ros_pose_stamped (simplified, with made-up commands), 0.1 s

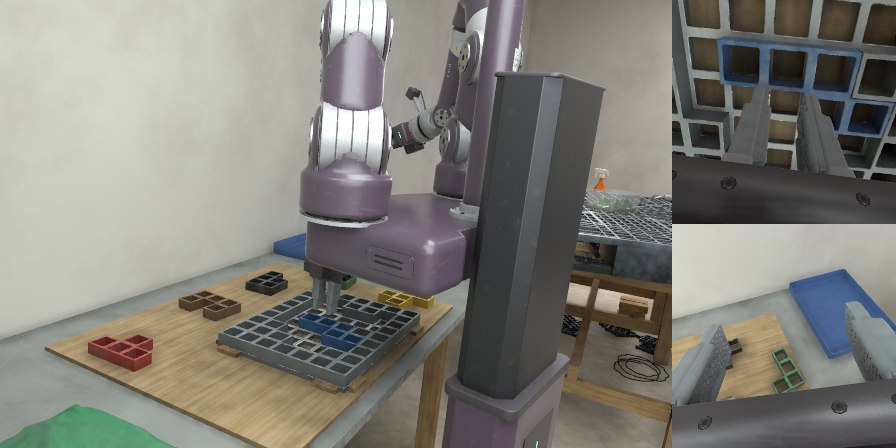R 372 -334 421, 91 -17 -39, -10 -98 17, 94. L 279 -46 88, 8 -7 -99, -99 -9 -7, 25. Base. Camera -408 768 496, 62 -75 -21, -76 -65 8
right_pose: {position: {x: 0.3719, y: -0.3339, z: 0.4212}, orientation: {x: 0.834, y: 0.004, z: 0.542, w: 0.102}}
right_gripper: {position: 0.0940}
left_pose: {position: {x: 0.2794, y: -0.0457, z: 0.0883}, orientation: {x: -0.738, y: 0.673, z: -0.055, w: 0.000}}
left_gripper: {position: 0.0249}
base: {forward: 0.0000, left: 0.0000, turn_left: 0.000}

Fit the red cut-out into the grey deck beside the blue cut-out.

right_pose: {position: {x: 0.3719, y: -0.3338, z: 0.4212}, orientation: {x: 0.834, y: 0.004, z: 0.542, w: 0.103}}
left_pose: {position: {x: 0.2903, y: -0.0309, z: 0.0885}, orientation: {x: -0.715, y: 0.694, z: -0.088, w: 0.006}}
